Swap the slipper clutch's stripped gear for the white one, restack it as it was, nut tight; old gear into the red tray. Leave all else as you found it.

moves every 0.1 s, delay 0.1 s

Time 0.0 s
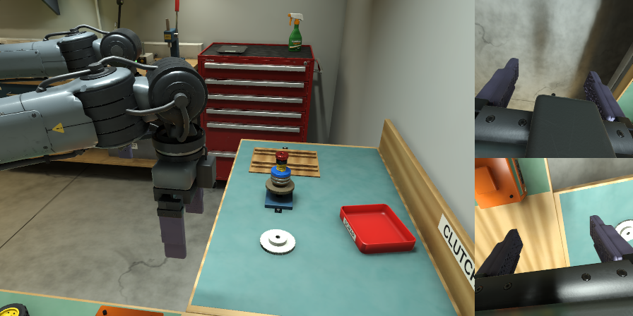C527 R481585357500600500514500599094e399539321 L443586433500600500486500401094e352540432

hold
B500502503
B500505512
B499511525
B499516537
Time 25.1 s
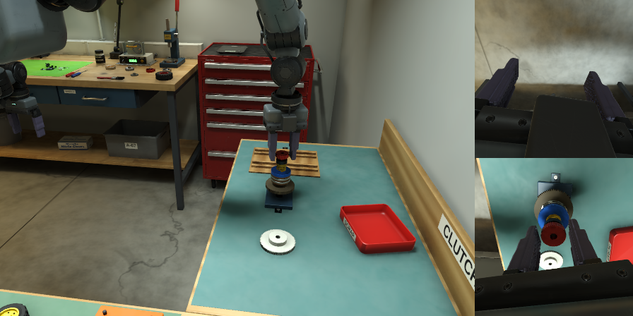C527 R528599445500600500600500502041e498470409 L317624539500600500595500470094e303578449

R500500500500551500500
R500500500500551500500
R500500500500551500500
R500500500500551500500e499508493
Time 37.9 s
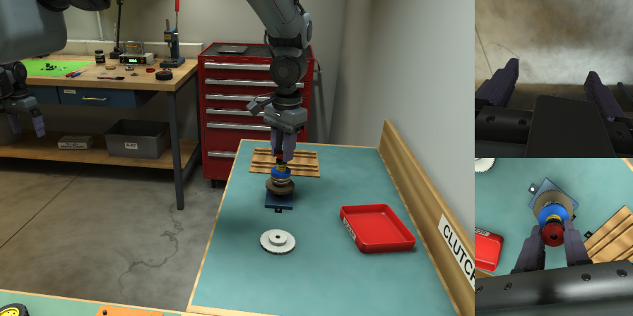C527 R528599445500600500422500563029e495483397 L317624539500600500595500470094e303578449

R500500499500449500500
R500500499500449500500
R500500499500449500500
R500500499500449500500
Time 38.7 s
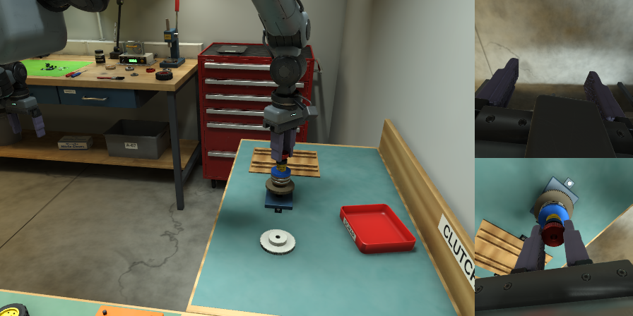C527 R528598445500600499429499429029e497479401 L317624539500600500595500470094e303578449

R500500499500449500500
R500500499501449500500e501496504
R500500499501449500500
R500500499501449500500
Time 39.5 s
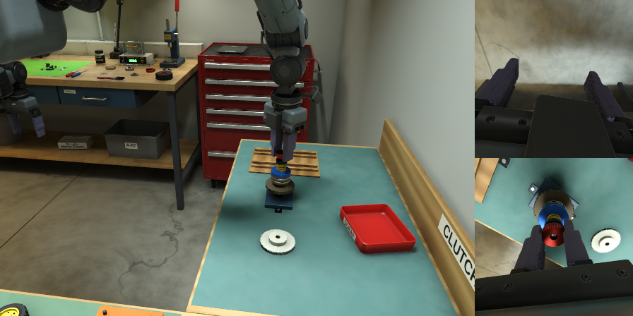C527 R528598445500600500577500437029e498472406 L317624539500600500595500470094e303578449

R500500499500449500500
R500500499500449501500
R500500499500449501500
R500500499500449500500
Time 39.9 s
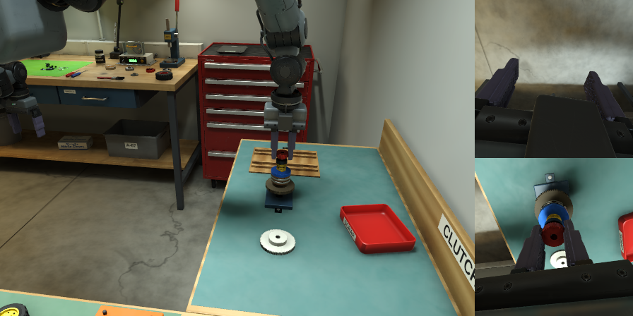C527 R528598445500600500600500500029e498470409 L317624539500600500595500470094e303578449

R500500499500449500500e501495506
R500500499500453501512
R500500499500471500500
hold
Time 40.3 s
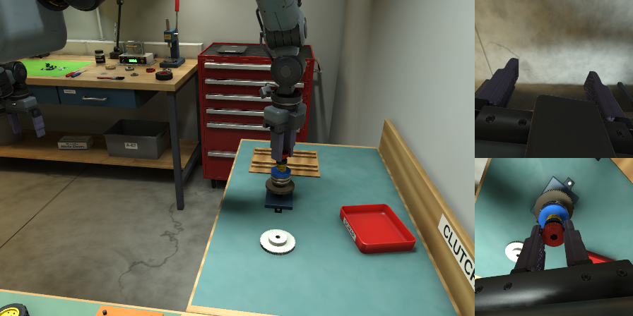C527 R528598445500600500572500569029e499467412 L317624539500600500595500470094e303578449

hold
R500500500500500500500
hold
hold
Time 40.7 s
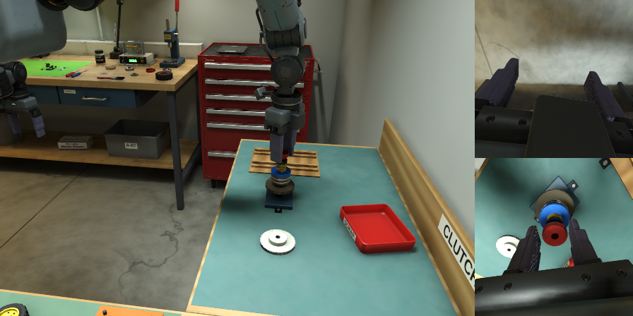C527 R528598445500600500566500575041e499467413 L317624539500600500595500470094e303578449

hold
R500500500500522500500
R500500500500544500500
R500500500500550500500
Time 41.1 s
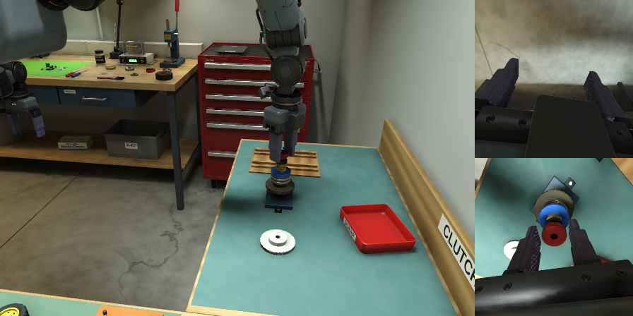C527 R528598445500600500582500558041e499467412 L317624539500600500595500470094e303578449

R500500500500550500500e498508490
R500500500500551500500
R500500500500551500500
R500500500500551500500
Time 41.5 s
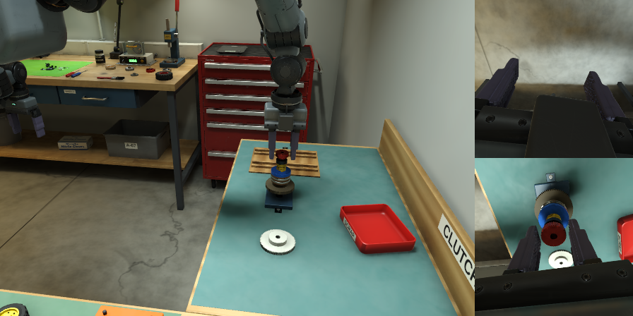C527 R528598445500600500599500483041e498470408 L317624538500600500595500470094e303578449

R500500501500551500500
R500500500500551500500
R500500500500550500500e499508492
R500500500500550500500
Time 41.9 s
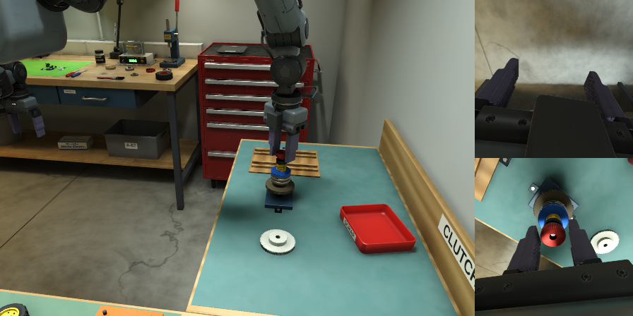C527 R529598445500600500558500418041e497473406 L317624539500600500595500470094e303578449

R499500500500551500500
R500500500500551500500
R500500500500551500500
R500500500500551500500e499508495
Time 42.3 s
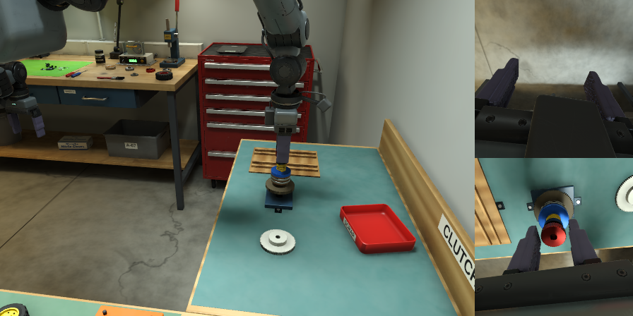C527 R528598445500600500474500404041e497476402 L317624539500600500595500470094e303578449

R500500500500551500500
R500500500500550500500
R500500499500551501500
R500500500500551501500e499508495
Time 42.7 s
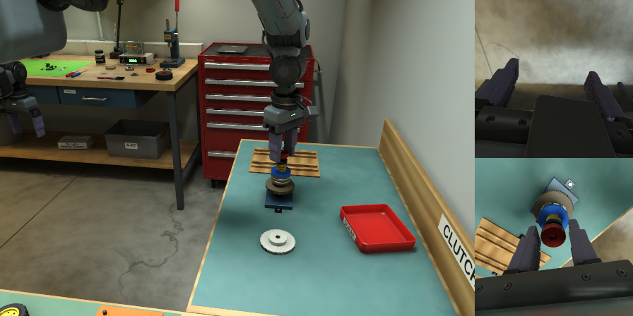C527 R528598445500600500413500450041e496479400 L317624539500600500595500470094e303578449

R500500500499551500500
R500500500500550500500
R500500500500550500500
R501500500500551500500e499508496
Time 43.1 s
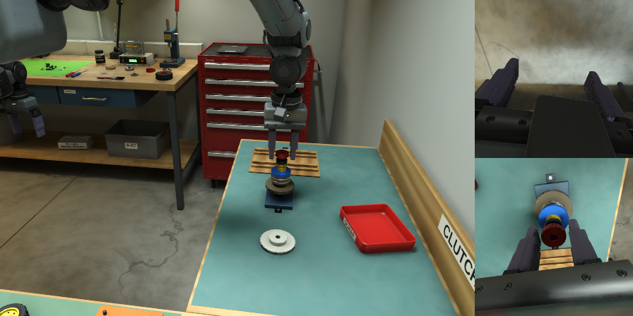C527 R528598445500600500401500516041e496481398 L317624539500600500595500470094e303578449

R500500501500551500500
R500500500500551500500
R500500499500550500500e498508495
R500500500500550500500
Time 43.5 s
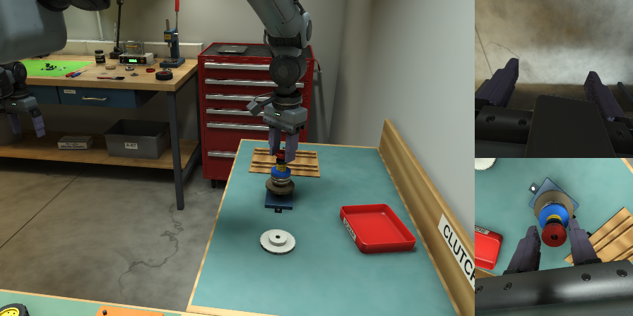C527 R528598445500600500450500587041e495485396 L317624539500600500595500470094e303578449

R500500500500547500500
R500500500500529500500
R500500500500510500500
hold
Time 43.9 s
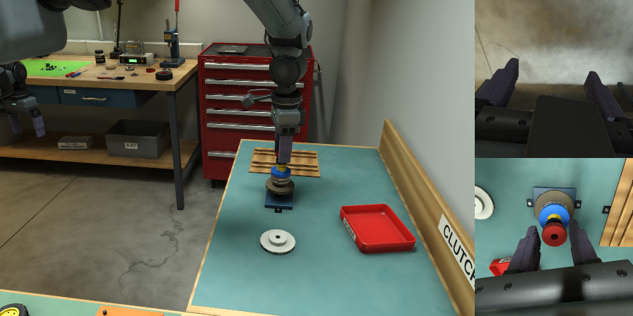C527 R528598445500600500494500600041e494486395 L317624539500600500595500470094e303578449

R500500500500500500460
hold
hold
hold
hold
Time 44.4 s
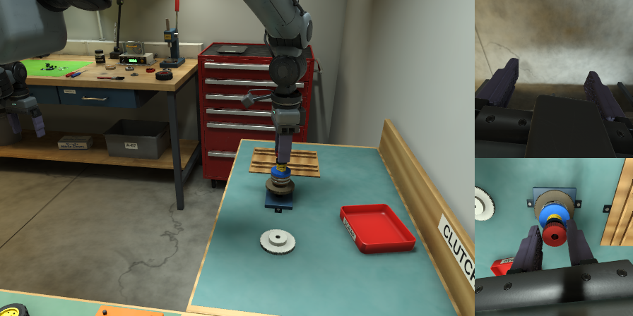C527 R528598445500600500494500600029e494486395 L317624539500600500595500470094e303578449

hold
hold
hold
R500500499500478500500
R500500499500457500500
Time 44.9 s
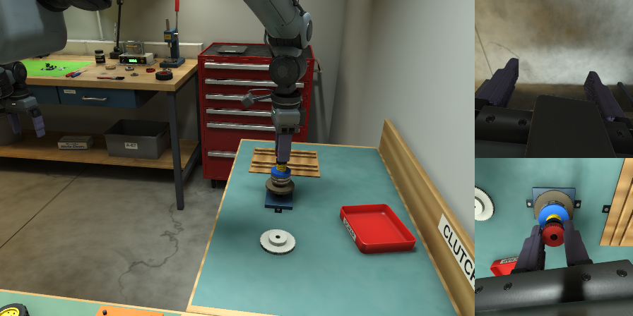C527 R528598445500600500480500598029e495486395 L317624539500600500595500470094e303578449

R500500499500451500500e501495503
R500500499500450500500
R500500499500449500500
R500500499500449500500e502495505
